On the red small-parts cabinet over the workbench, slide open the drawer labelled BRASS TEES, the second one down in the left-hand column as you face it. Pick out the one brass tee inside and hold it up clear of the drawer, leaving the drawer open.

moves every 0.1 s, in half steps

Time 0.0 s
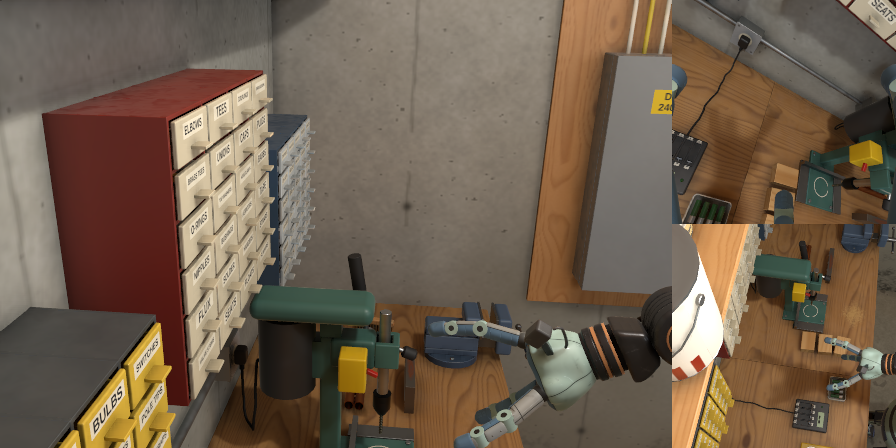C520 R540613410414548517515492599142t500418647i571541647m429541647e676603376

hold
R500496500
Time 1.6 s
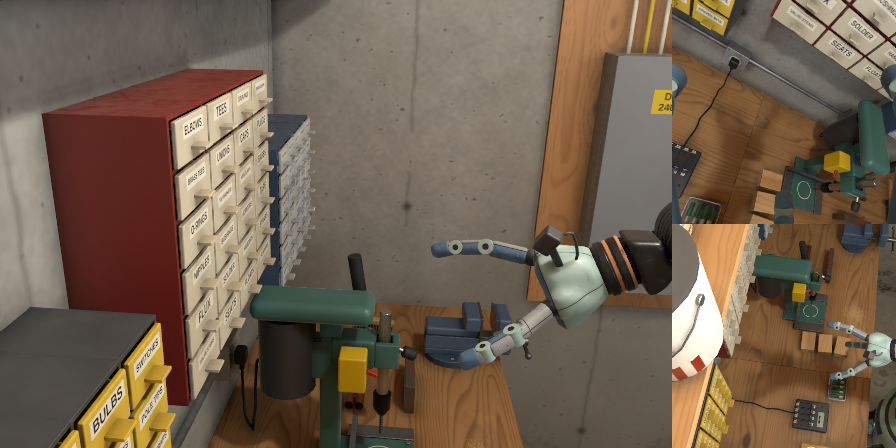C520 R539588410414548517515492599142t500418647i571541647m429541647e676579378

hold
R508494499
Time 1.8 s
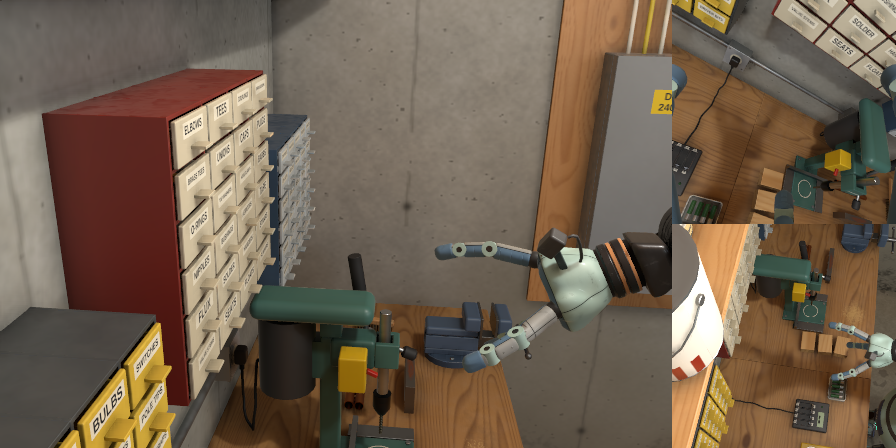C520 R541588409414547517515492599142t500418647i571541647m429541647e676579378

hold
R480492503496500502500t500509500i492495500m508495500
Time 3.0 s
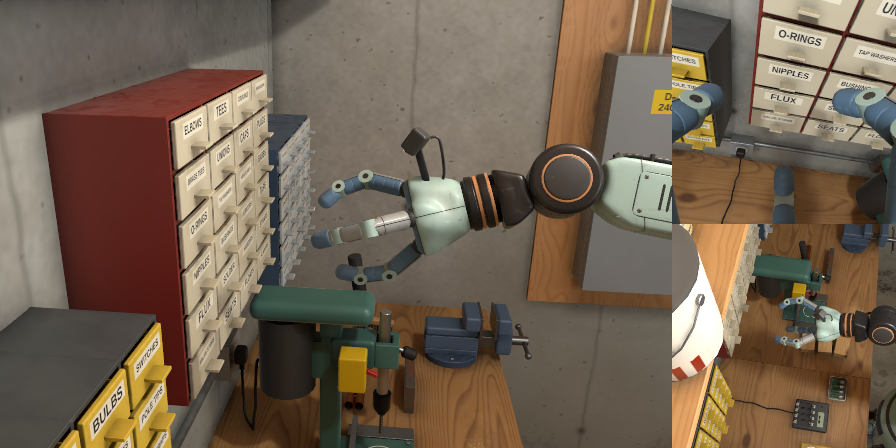C520 R499565416405529510519531593082t500446647i540523647m460523647e642566386

R423456513480504517500t500508500i489494500m510494500
R423456513480504517500t500508500i489494500m511494500
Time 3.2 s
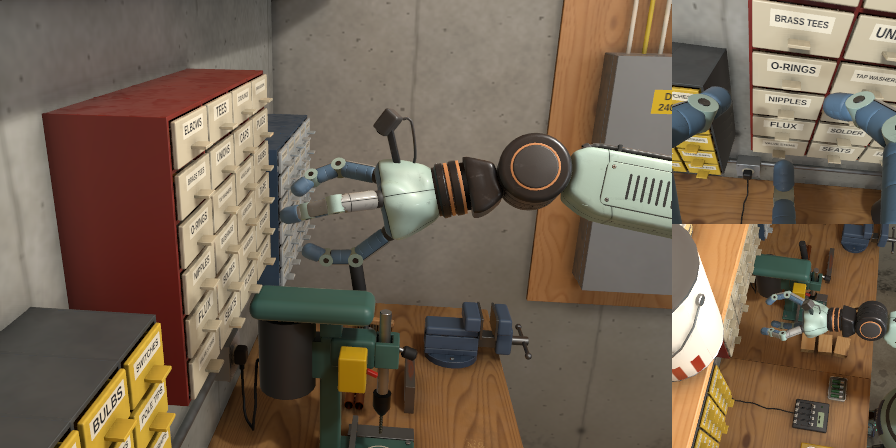C520 R490560418403524509519540590069t500451647i534519647m466519647e634565388

R423458513481506516500t500511500i489494500m511494500
R436464509485504514500t500512500i489494500m511494500
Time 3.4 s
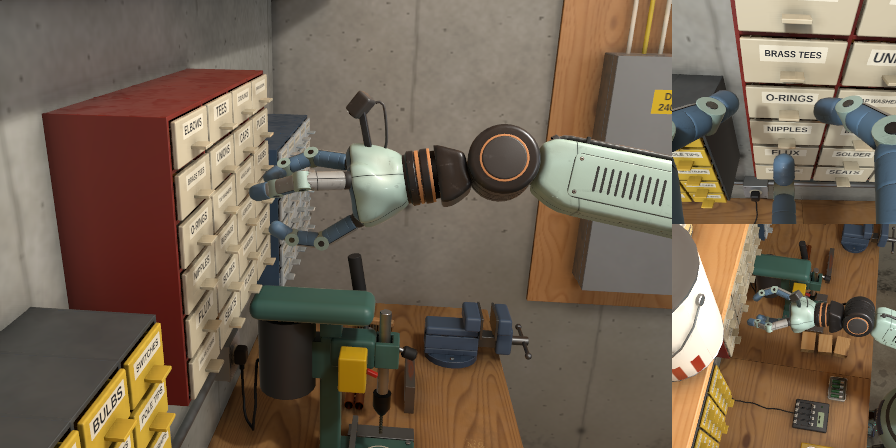C520 R482555419403520510519547586055t500457647i527516647m473516647e626564391

R465480504493502510500t500512500i490494500m510494500
Rt500512500i495497500m505497500
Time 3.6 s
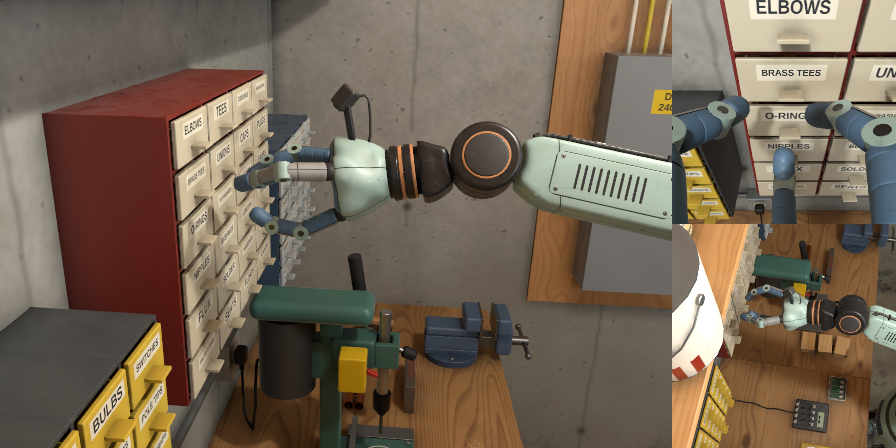C520 R479554419402518510518549585041t500465647i522512647m478512647e622564392

Rt500513500i496498500m504498500
Rt500507500i497498499m503498499
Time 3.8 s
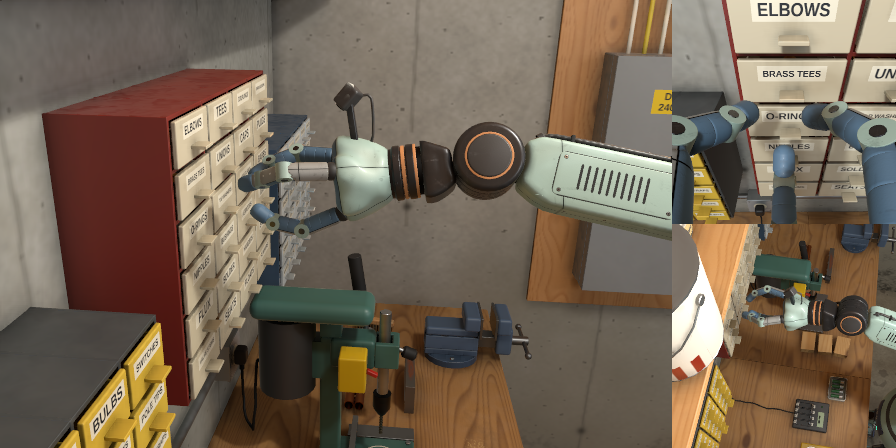C520 R479554419402517510518549585035t500471647i521512647m480512647e622564392

Rt500509496i485492493m515491493
Rt500503499i497498499m503498499
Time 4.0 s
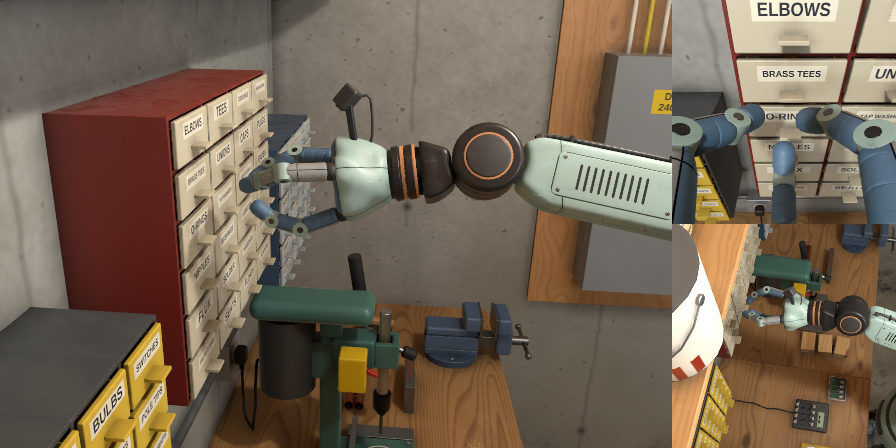C520 R479554419402517510518549585020t500477645i513508644m487507644e622564392

Rt500511496i489493494m511494494
Rt500497501i505503502m495503502
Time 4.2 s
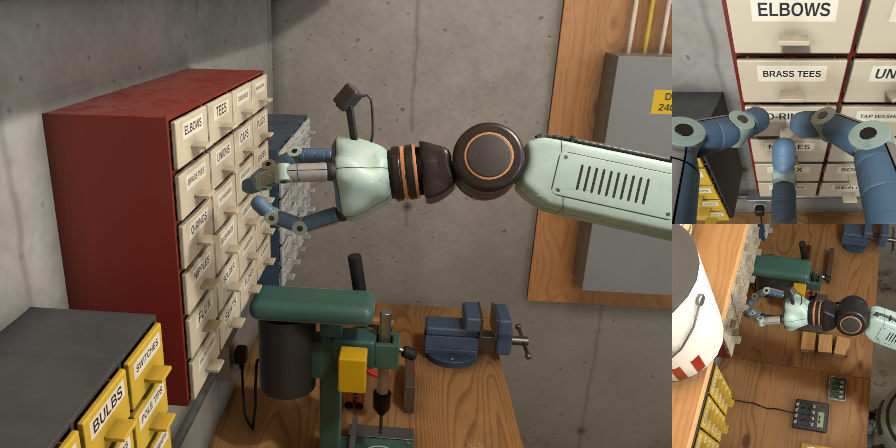C520 R479554419402517510518549585017t500479645i512507644m488507644e622564392

Rt500499502i507504503m493504503
hold
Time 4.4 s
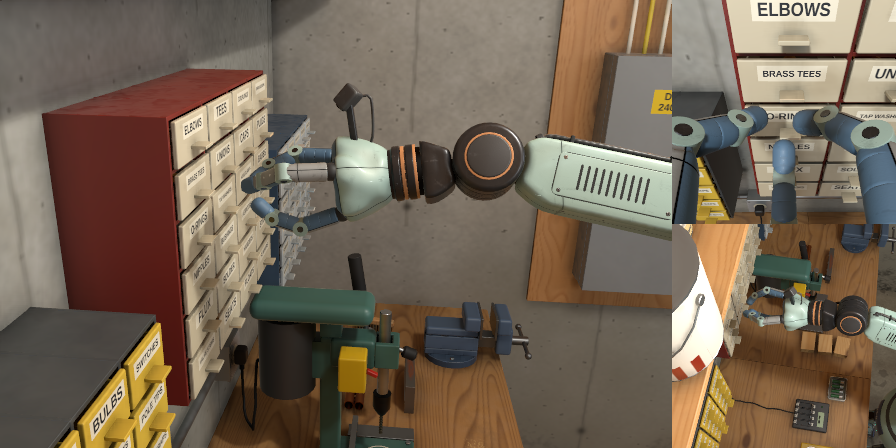C520 R479554419402517510518549585024t500477646i516509645m484509645e622564392

hold
hold
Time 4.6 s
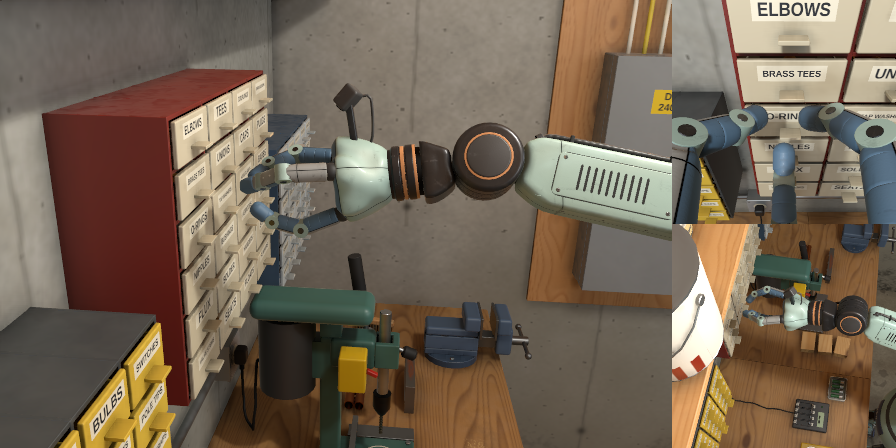C520 R479554419402517510518549585027t500478647i519511647m482511647e622564392

R465504514
R434508525
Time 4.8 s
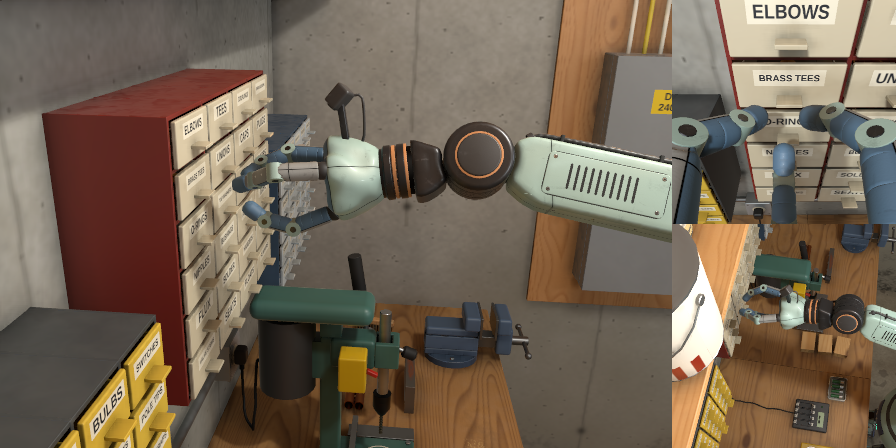C520 R475554421402518510518549585028t500478647i519511647m481511647e619565393

R432510521
R452504511
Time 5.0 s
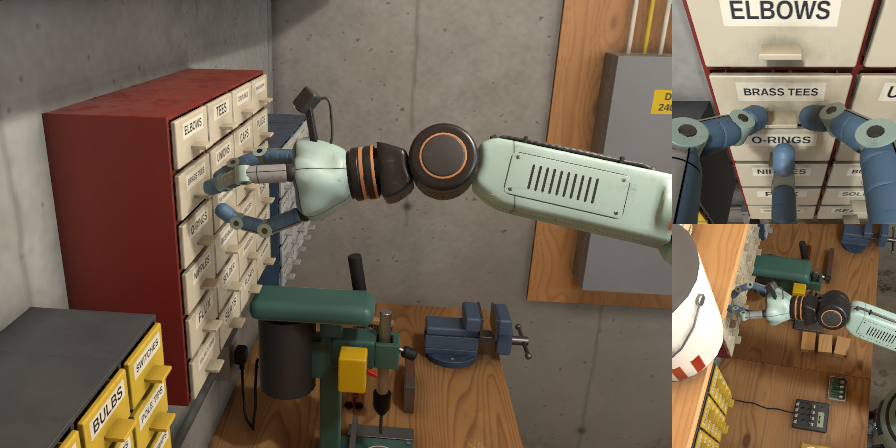C520 R468555423402518510518549585028t500478647i519511647m481511647e612566395

R474498501
R486498499
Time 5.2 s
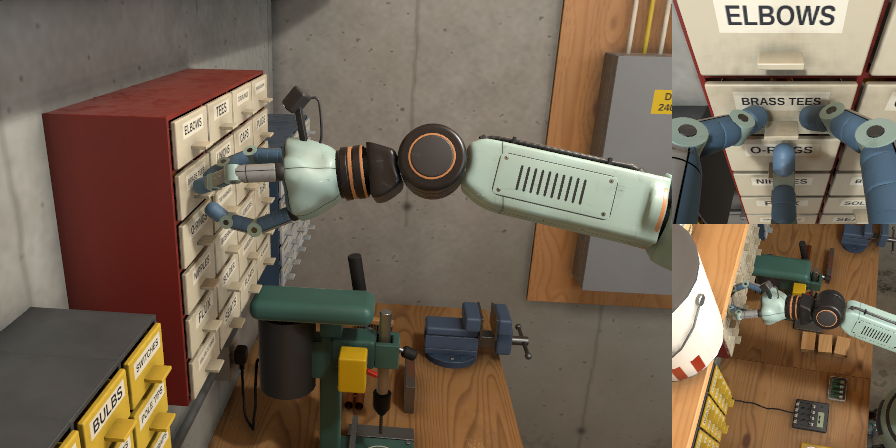C520 R465555423402518510518549585028t500478647i519511647m481511647e608566396

R492498501
hold
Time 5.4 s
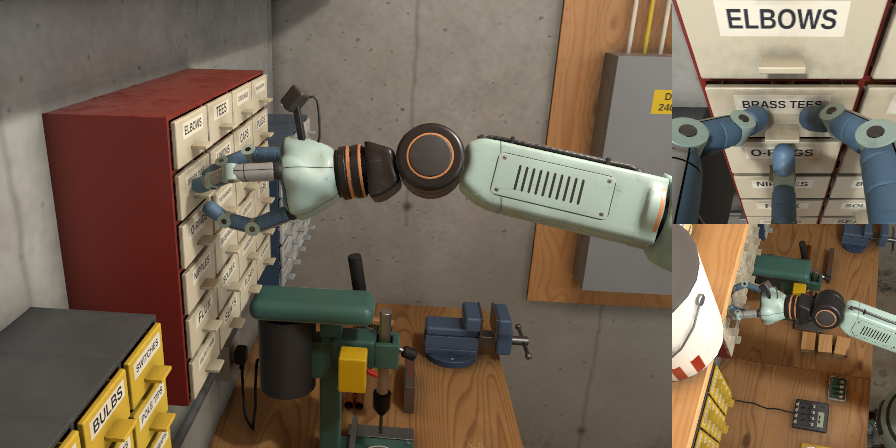C520 R465555423402517510517549585027t500479646i518511647m481511647e608566396

hold
R494502501t500504500i496497500m504498500
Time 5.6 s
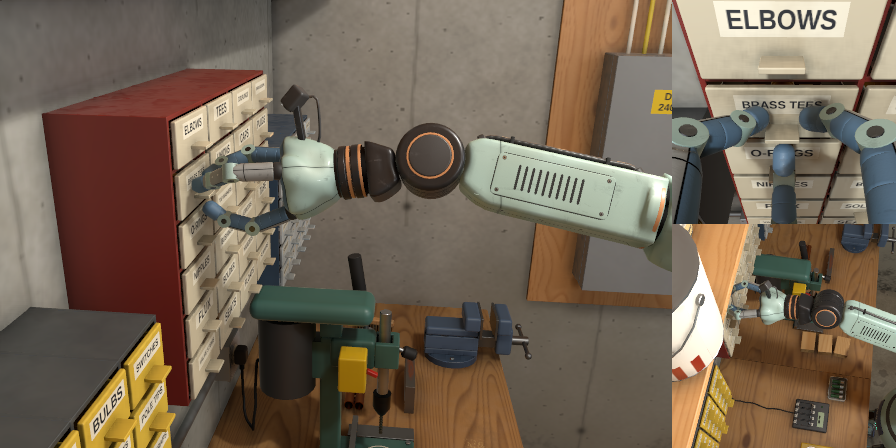C520 R465555423402517510517549585027t500479646i518511646m481511647e608566396

hold
Rt500504500m505497500
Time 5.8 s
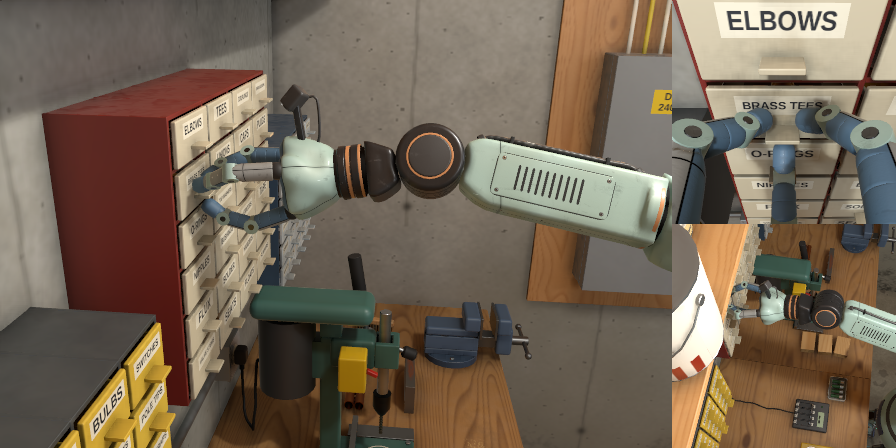C520 R465555423402517510517549585020t500482646i515509646m484509647e608566396

Rt500504500i496498500m505497500
Rt500504501i496498501m505497500
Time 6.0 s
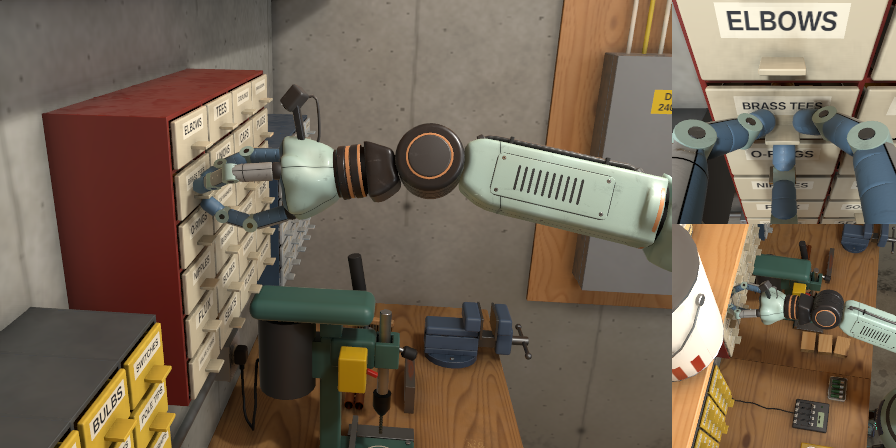C520 R465555423402517510517549585015t500485646i513508646m487508647e608566396

Rm505497500
Rt500504500i496497500m501499499
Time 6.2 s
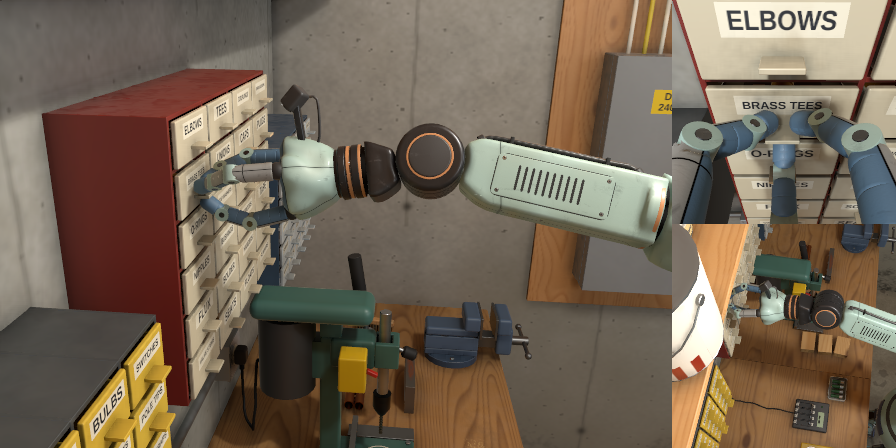C520 R465555423402517510517549585011t500487647i511507647m488507648e608566396

Rt500505500i495497500m500500499
Rt500505500i495497500
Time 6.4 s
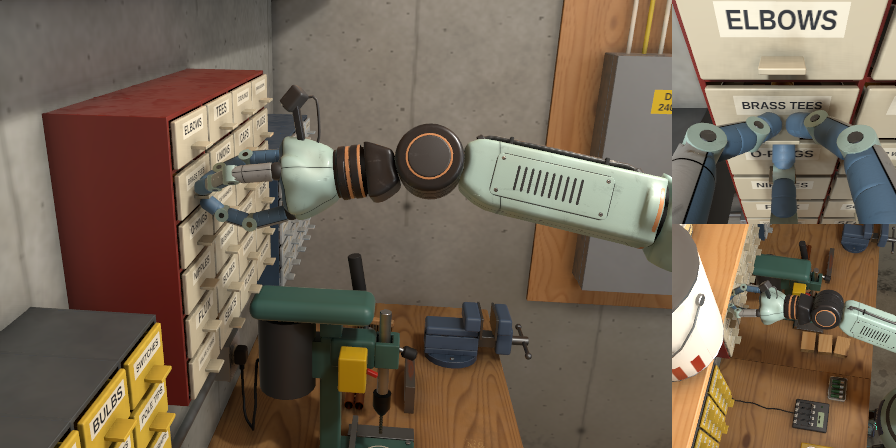C520 R465555423402517510517549585007t500490646i508505647m487507647e608566396

Rt500504500i496497500
Rt500505500i496497500
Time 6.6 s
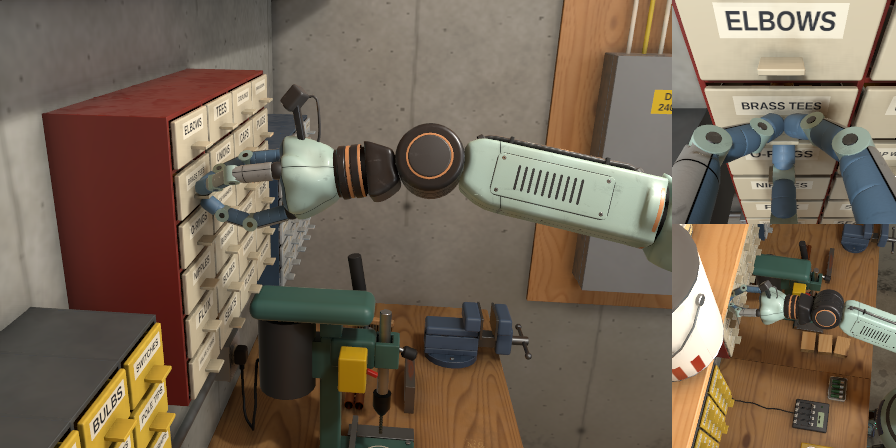C520 R465555423402517510517549585005t500492647i507504647m487507647e608566396

Rt500505497i493495495m508496496
Rt500515490i480488484m522488486
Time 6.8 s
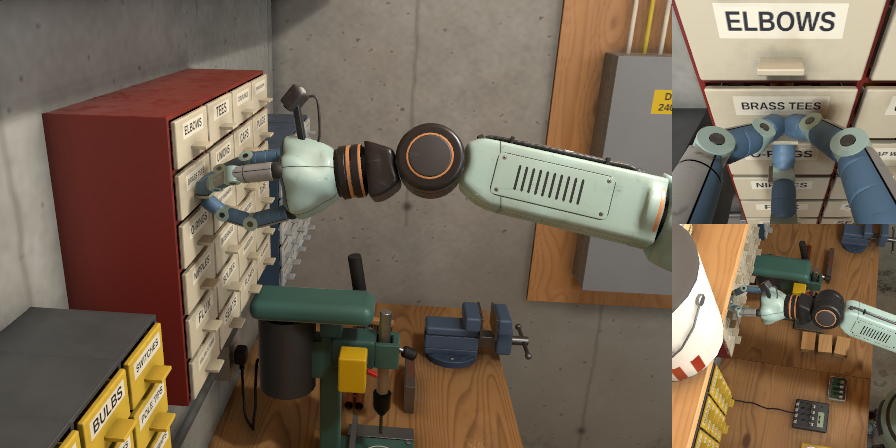C520 R465555423402517510517549585003t500493647i506504647m487507647e608566396

Rt500525481i469482470m532482473
Rt500526480i467481467m534481470
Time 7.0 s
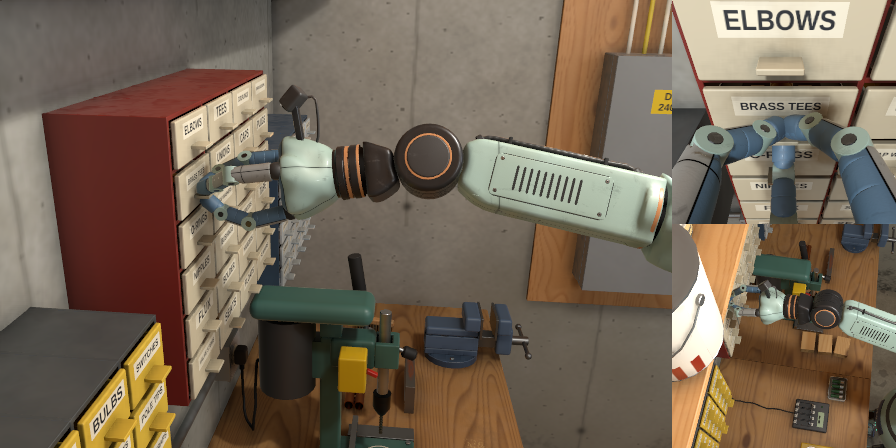C520 R464555423402517510518549585000t500495645i506503646m490506645e607566396

hold
hold
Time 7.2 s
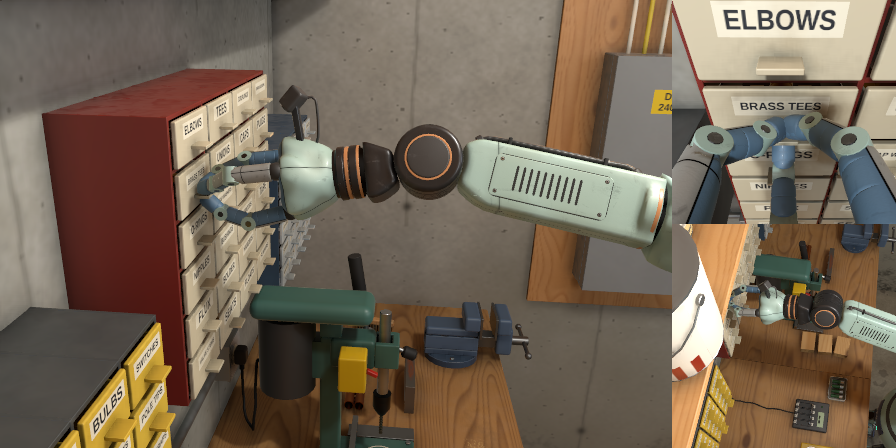C520 R464555423402517510518549585000t500495645i506503646m490505645e607566396

R507502498
R515502496
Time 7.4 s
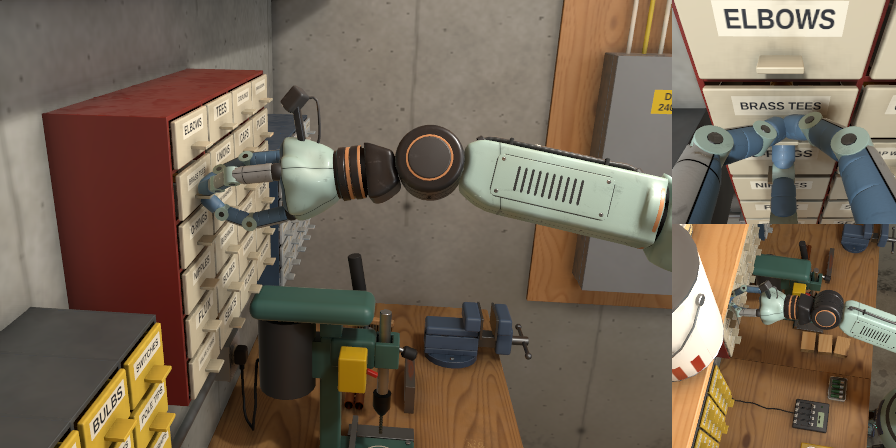C520 R465555423402517510517549585000t500495645i506503646m490505645e608566396

R528500496
R538500496
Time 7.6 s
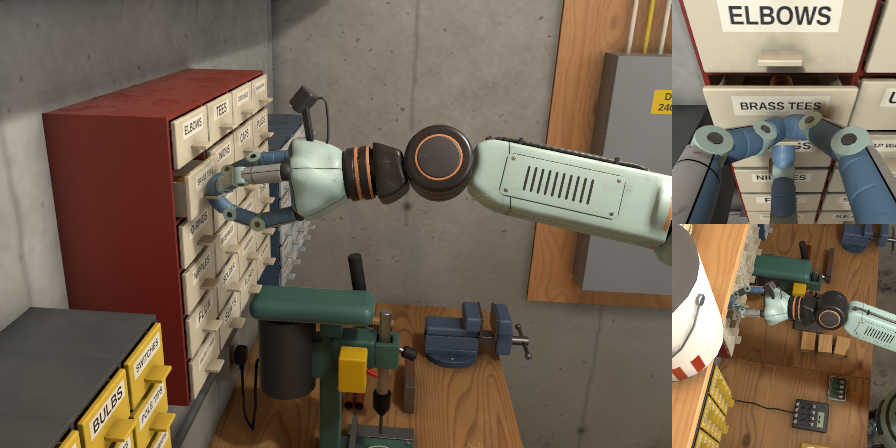C520 R468555423402517510517549585000t500495645i506503646m490505645e611566395

R545500494
R549502494
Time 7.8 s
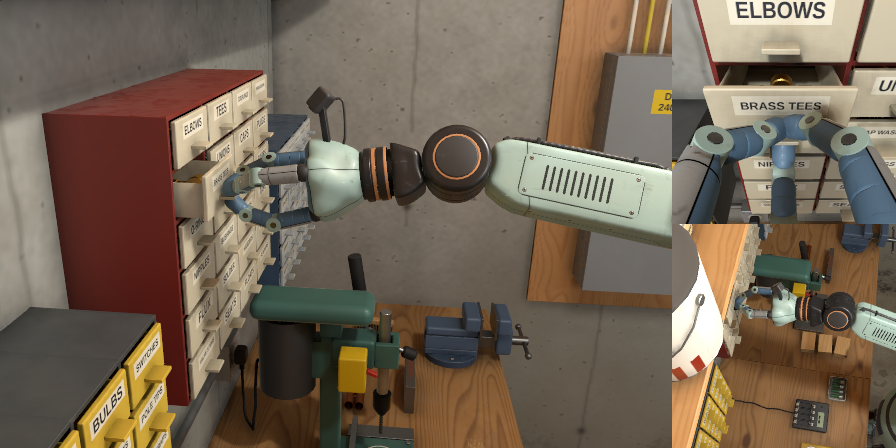C520 R473555422402517510517549585000t500495645i506503646m490506645e615565394

R552502494
R552502494
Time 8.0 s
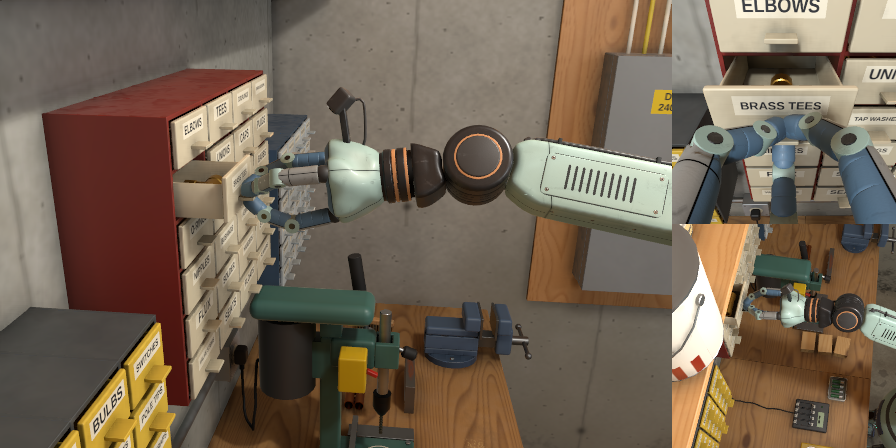C520 R478555422402516510517549585000t500495645i506503646m490505645e620565392

R549502494
R542502494
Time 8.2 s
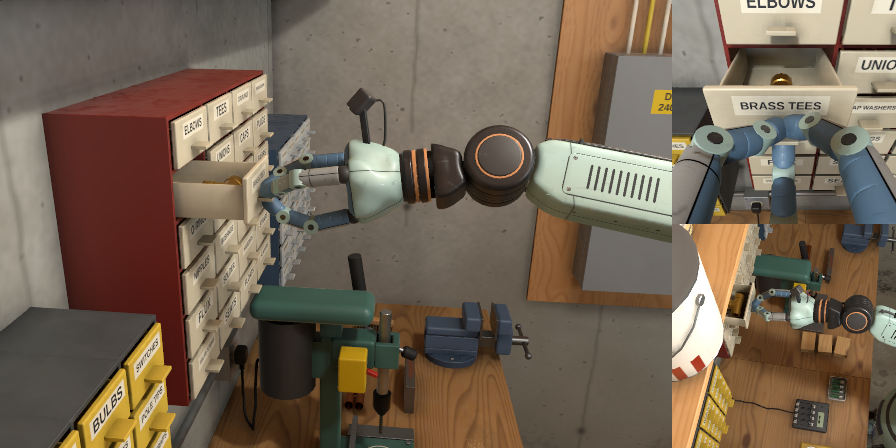C520 R484555421402516510517549585000t500495645i506503646m490505645e626564391

R536502495
R531502496
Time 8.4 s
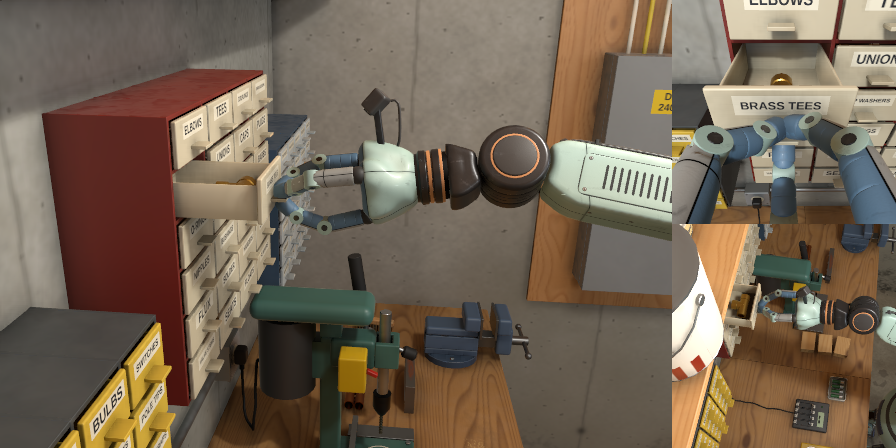C520 R487555421402516510517549585000t500495645i506503646m490505645e629564389

R522502497
R515502496
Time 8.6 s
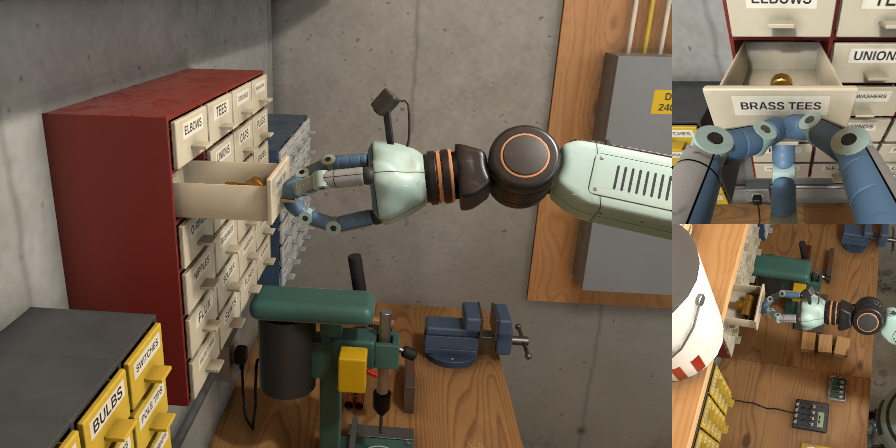C520 R489555421402517510517549585000t500495645i506503646m490505645e631565389

R510502497
hold
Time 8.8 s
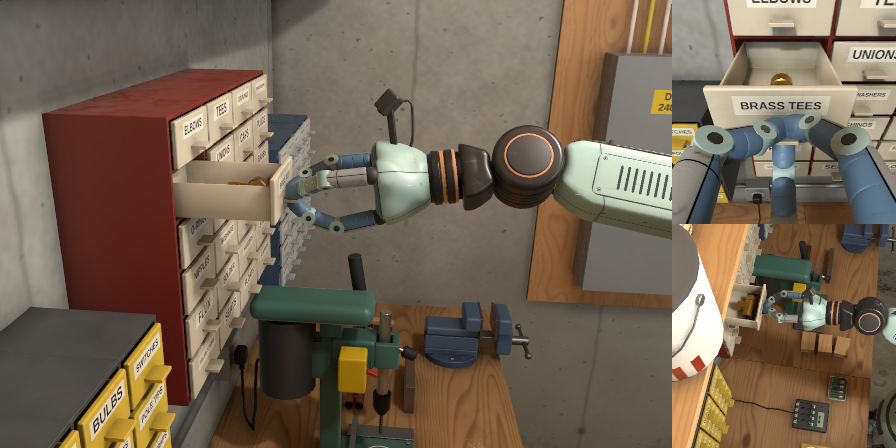C520 R490555421402517510517549585000t500495645i506503646m490506645e632565388

hold
R501500498t500521484i470484472m529483475
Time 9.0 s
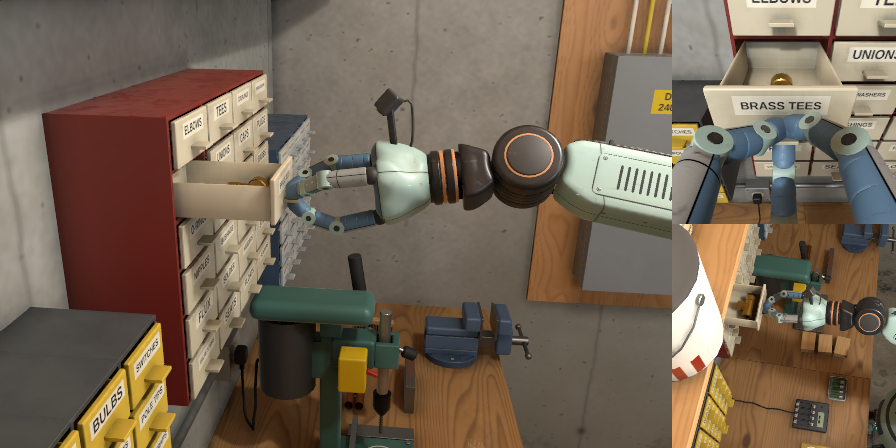C520 R490555421402517510517549585000t500495645i506503646m490506645e632565388

Rt500504494i488494488m513493489
Rt500483501i511507499m492505499
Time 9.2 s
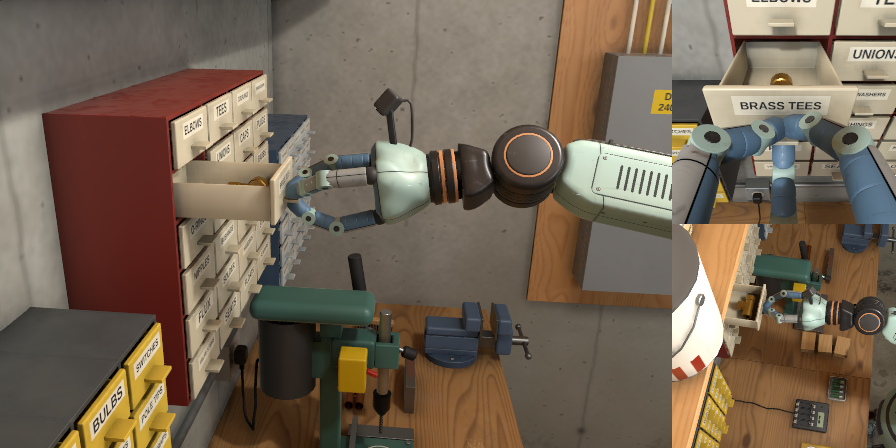C520 R490555421402517510517549585001t500493644i506502645m490505645e632565388

R504500498t500477502i520512501m484510501
Rt500476504i519513503m482511503
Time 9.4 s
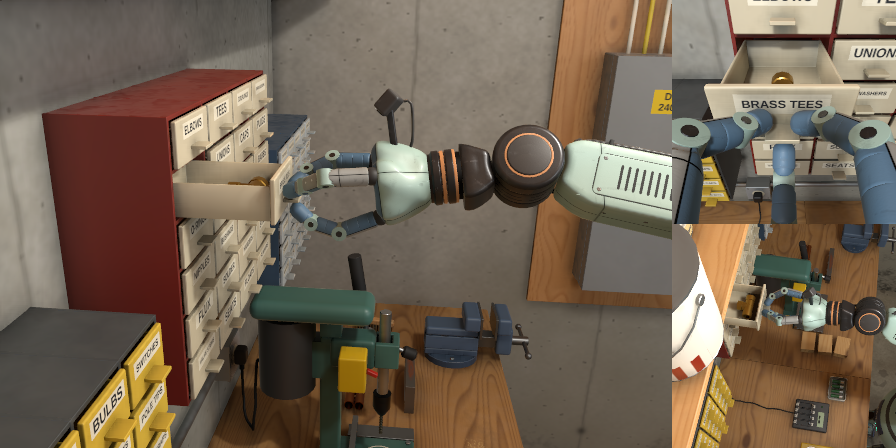C520 R490555420402517510517549585027t500477646i517509645m481511645e632565388

R504500501t500486502i514509503m488507503
R503502502t500496501i506504501m496502501
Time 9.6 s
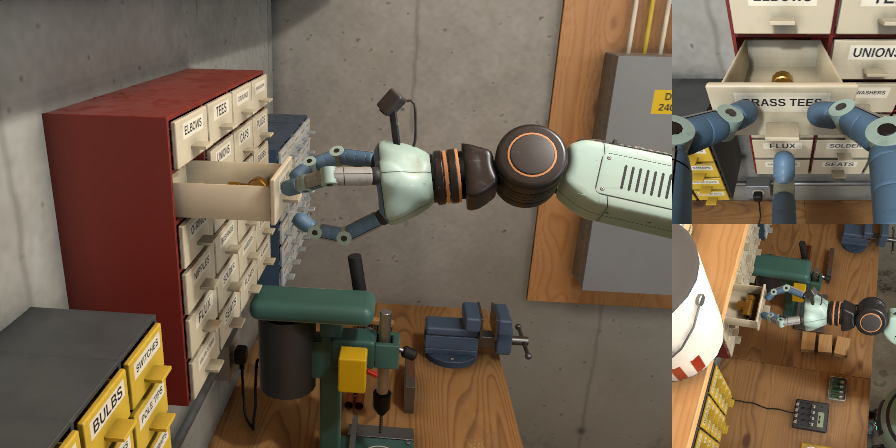C520 R491555421402517510517549585045t500469647i525515647m474515647e633565388

R506500499i502501500
R510498497
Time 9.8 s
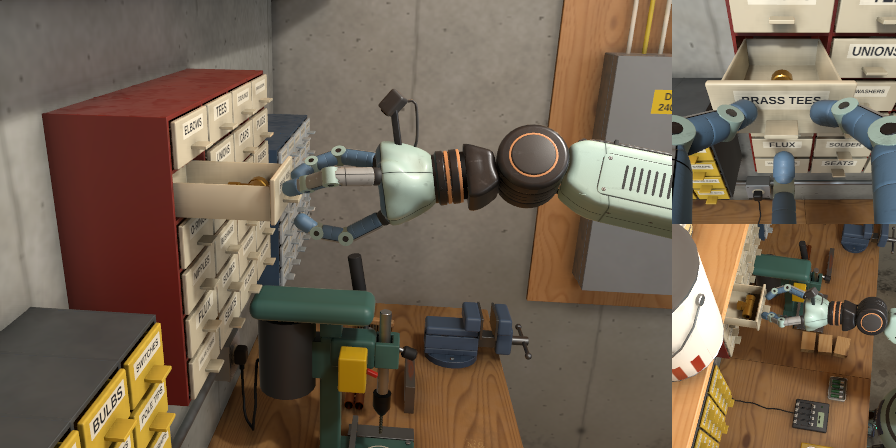C520 R491555420402517510518549585045t500469647i526515647m474515647e633565388

R514496498
R518494499
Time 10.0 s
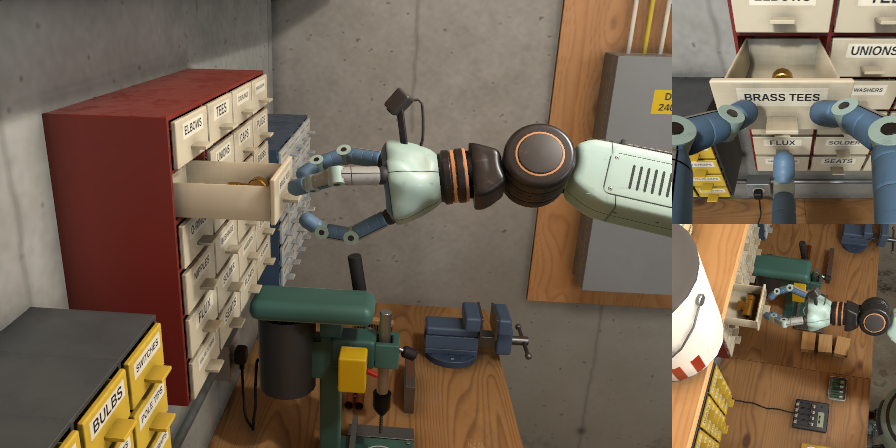C520 R493555420402517510517549585045t500470647i526515646m474515647e635565387

R518492499
R514484498
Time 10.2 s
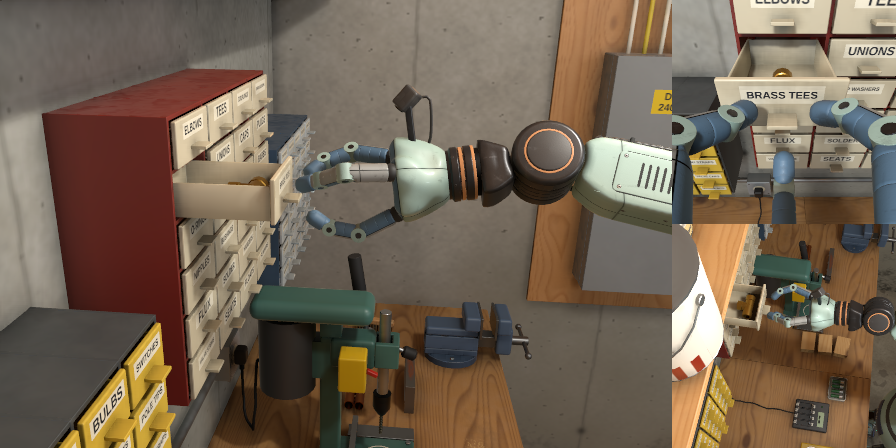C520 R495553420402517510517549585045t500470647i526515646m474515647e636565387

R508476499
R504482501
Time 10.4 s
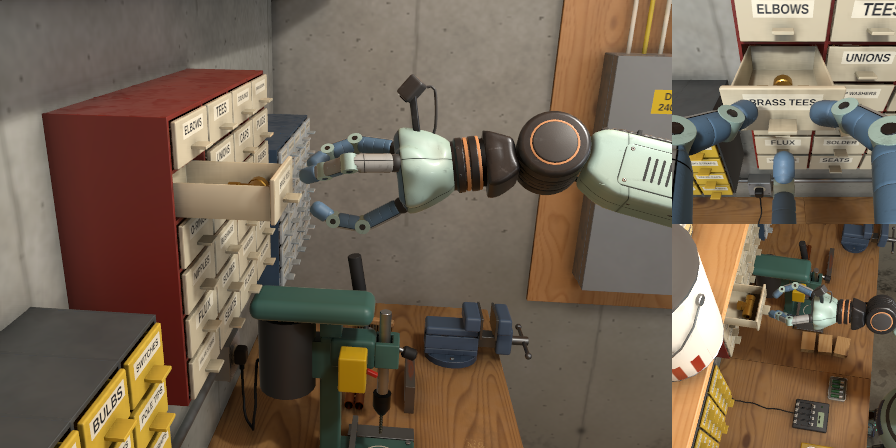C520 R496551420402517510518549585045t500470647i526515646m474515647e636565387

hold
hold
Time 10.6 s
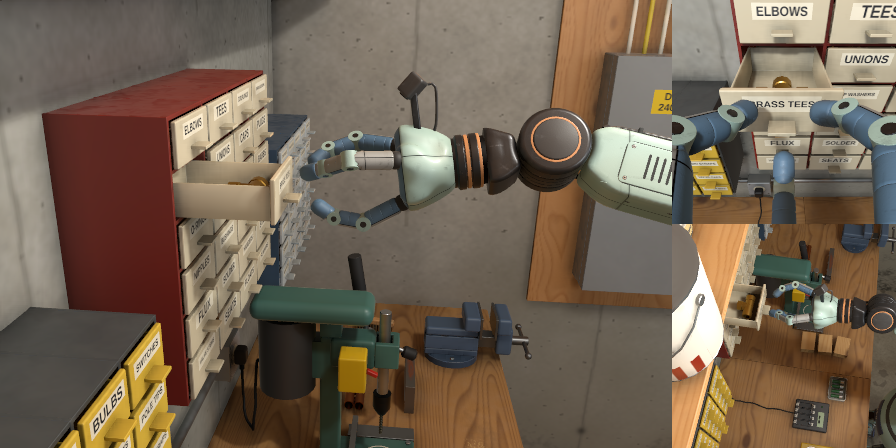C520 R496551420402517510518549585045t500470647i526515646m474515647e636565386

hold
Rt500496501i504502501m497502501
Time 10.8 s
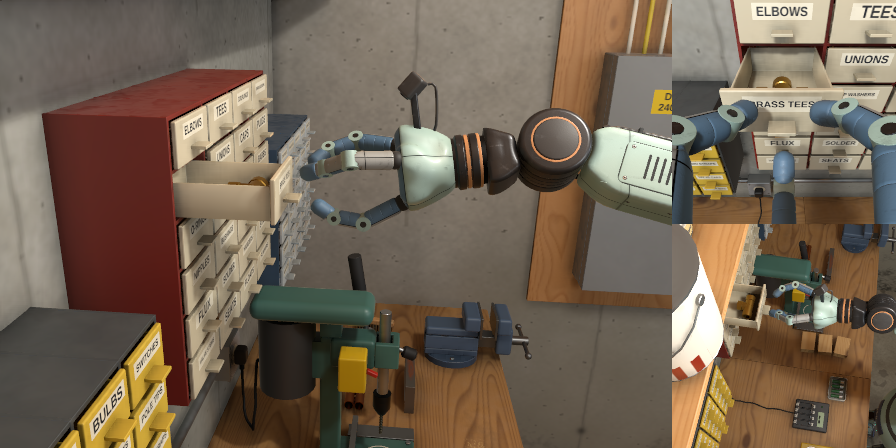C520 R496551420402517510518549585045t500469647i526515646m474515647e636565386

Rt500476503i521512503m479512503
Rt500448497i545526498m454527497
